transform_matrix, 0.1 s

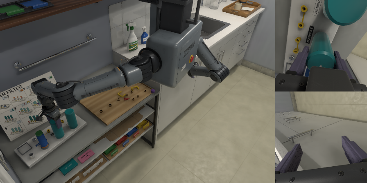R 18 -593 66, -4 -71 -70, -2 70 -71, 94. L 489 484 142, 0 0 -100, -100 -3 0, 58. Base. Camera -387 925 1118, 41 -64 -65, -84 -54 0
right matrix: -0.999 -0.017 -0.043 0.018 0.018 0.700 -0.714 -0.593 0.042 -0.714 -0.699 0.066; gripper: 0.094
left matrix: 0.034 -0.999 -0.004 0.489 -0.999 -0.034 -0.001 0.484 0.001 0.004 -1.000 0.142; gripper: 0.058
base: 0.000 0.000 0.000

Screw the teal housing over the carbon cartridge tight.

right matrix: -0.999 -0.017 -0.042 0.018 0.019 0.700 -0.714 -0.593 0.041 -0.714 -0.699 0.066
left matrix: -0.432 -0.902 -0.004 0.490 -0.902 0.432 0.001 0.485 0.001 0.004 -1.000 0.141; gripper: 0.055
